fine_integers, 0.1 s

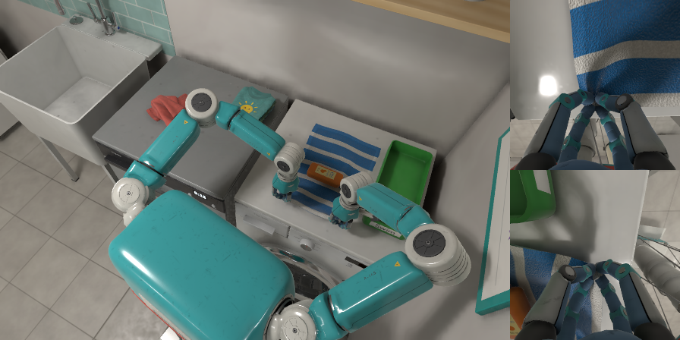R 426 -207 892, 0 0 -100, -80 60 0, 3, tips 0 -8 123, 11 0 124, 0 9 123, -12 0 123. L 396 -10 892, 0 0 -100, 79 -61 0, 5, tips 0 10 124, 11 0 123, 0 -9 123, -9 0 124. Base. Camera -111 -249 1871, 45 32 -83, 59 -81 1
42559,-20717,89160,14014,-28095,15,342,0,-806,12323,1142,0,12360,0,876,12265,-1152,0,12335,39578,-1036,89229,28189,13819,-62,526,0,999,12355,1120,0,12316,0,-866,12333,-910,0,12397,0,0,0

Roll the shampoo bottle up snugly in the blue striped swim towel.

42328,-20763,89215,13971,-28009,6,0,0,1814,10359,-2344,0,9399,0,-2339,9432,2346,0,9370,39356,-1079,89388,28188,13825,-59,0,0,-1717,10395,-2315,0,9376,0,2435,9431,2603,0,9242,2,-1,4
